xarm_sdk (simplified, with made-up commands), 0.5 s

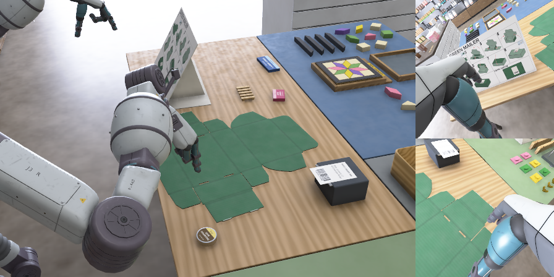R 611 -128 152, 8 37 -93, 34 -88 -32, 83, tips 21 -14 152, 22 125 154, 8 55 93. L 525 578 289, 0 0 -100, -100 0 0, 85, tips 21 14 152, 22 -129 153, 9 -54 93. Base. Camera 302 -1141 941, 29 76 -58, 92 -38 -4
right.set_servo_cartesian([611.5, -128.5, 151.5, -161.0, -11.4, 17.1])
right.set_gripper_position(596)
right.move_thumb(21.5, -13.8, 151.9)
right.move_index(21.9, 125.4, 154.1)
right.move_middle(8.1, 54.7, 93.0)
left.set_servo_cartesian([524.9, 577.9, 289.0, 180.0, -0.1, -90.0])
left.set_gripper_position(609)
left.move_thumb(21.4, 13.9, 151.8)
left.move_index(21.8, -129.3, 152.5)
left.move_middle(8.7, -54.3, 92.9)
base.move(0.0, 0.0, 0.0)

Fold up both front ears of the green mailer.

right.set_servo_cartesian([604.2, -182.6, 148.1, -162.0, -8.7, 5.1])
right.set_gripper_position(598)
right.move_thumb(21.2, -13.5, 151.9)
right.move_index(21.8, 129.6, 152.5)
right.move_middle(8.1, 54.7, 92.8)
left.set_servo_cartesian([525.2, 578.0, 289.7, 180.0, -0.1, -90.0])
left.set_gripper_position(610)
left.move_thumb(21.4, 13.5, 151.9)
left.move_index(22.5, -129.6, 152.6)
left.move_middle(8.7, -53.9, 93.5)
